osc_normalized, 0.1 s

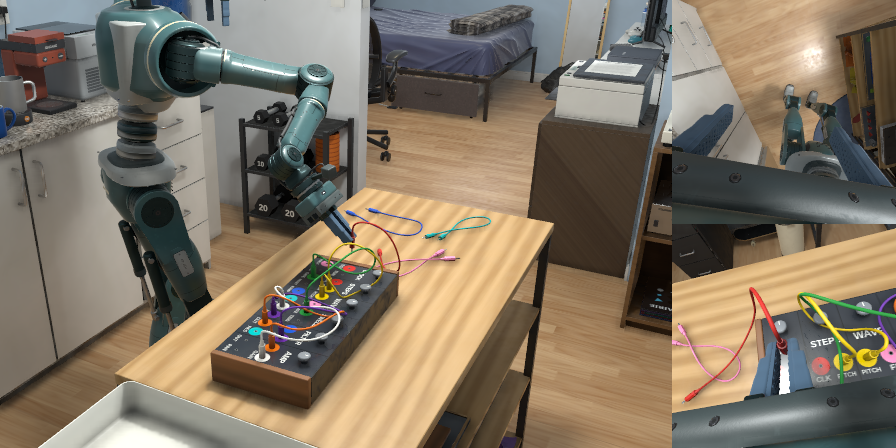R 211 -711 952, 41 -57 -71, -82 -57 -2, 10. L 331 251 1273, 0 0 -100, 0 -100 0, 110. Base. Camera -552 -1927 1621, 47 78 -41, 86 -51 1

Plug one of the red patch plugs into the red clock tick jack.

[0.022, 0.033, -0.070, 0.000, 0.000, 0.000, 0.99, 0.000, 0.000, 0.000, 0.000, 0.000, 0.000, -1.00, 0.000, 0.000, 0.000]
